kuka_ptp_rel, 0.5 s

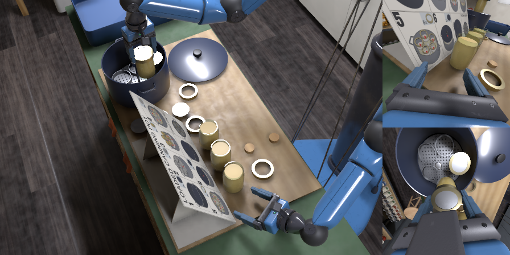R joints 21 41 71 0 -112 67, 622 -421 229, 1 -1 -100, -100 -5 -1, 70. L joints 17 18 49 75 -77 70, 575 150 49, 39 -86 -33, -91 -41 0, 87. Torso joints 829. Base. Camera 934 607 1288, -23 -52 -82, -87 49 -6

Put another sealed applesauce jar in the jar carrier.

R: PTP_REL {A1 -0.08, A2 -1.40, A3 -10.24, A4 -0.22, A5 10.94, A6 0.23}
R: GRIP(59.8)
L: PTP_REL {A1 -0.11, A2 0.15, A3 -0.27, A4 0.01, A5 0.13, A6 -0.03}
